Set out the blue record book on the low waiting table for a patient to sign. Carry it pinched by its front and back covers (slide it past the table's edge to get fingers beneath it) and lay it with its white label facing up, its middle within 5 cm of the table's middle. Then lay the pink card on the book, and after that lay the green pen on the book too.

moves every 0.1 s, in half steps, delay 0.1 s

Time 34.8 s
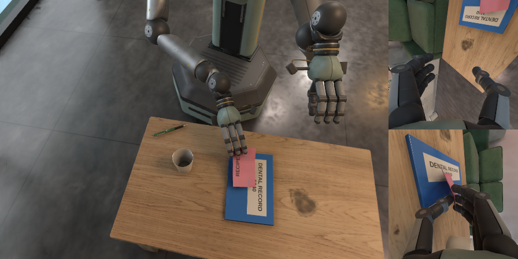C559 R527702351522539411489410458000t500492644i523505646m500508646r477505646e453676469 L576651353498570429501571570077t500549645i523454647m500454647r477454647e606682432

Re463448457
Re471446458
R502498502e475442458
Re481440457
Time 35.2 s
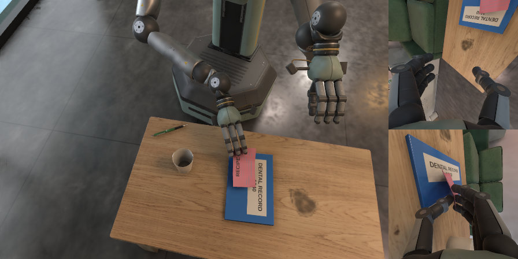C559 R527702351522539411489410458000t500492644i523505646m500508646r477505646e445664460 L576651353498570429501571570077t500549645i523454647m500454647r477454647e606682432

R500498502502500500500t500503499i500499500m500495498e487448465
R498498500506500502500t500501500i500499500m500499500r500499500e495466480
R500498500508498505500t500499500i500501500m500501500r500501500
R502496498510496505500
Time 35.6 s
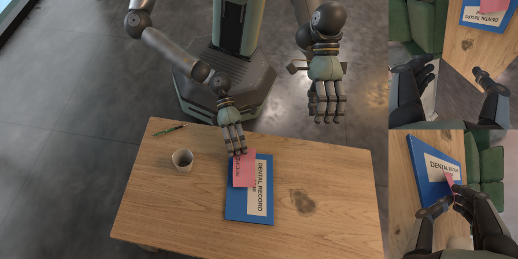C559 R527703351522542412490411455000t500491644i523505646m500508647r477505646e444656455 L576651353498570429501571570077t500549645i523454647m500454647r477454647e606682432

R502498496511496507500t500499500i500502500m500501500r500501500
R500498496511496507500m500501500r500501500
R500496496511498507500t500496500i500504500m500504500r500504500
R500496496511498507500t500491500i500508500m500507500r500509500
